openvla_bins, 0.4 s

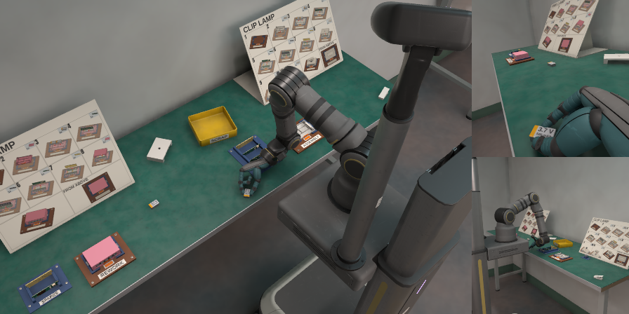R 35 110 1521, -14 99 -2, -98 -13 12, 6, tips 13 25 104, 14 51 106, 5 37 56. Base. Camera 1252, -1 -64 -77

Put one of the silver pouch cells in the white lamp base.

145 92 122 128 140 142 0 128 128 128 128 127 128 128 128 126 128 128 128
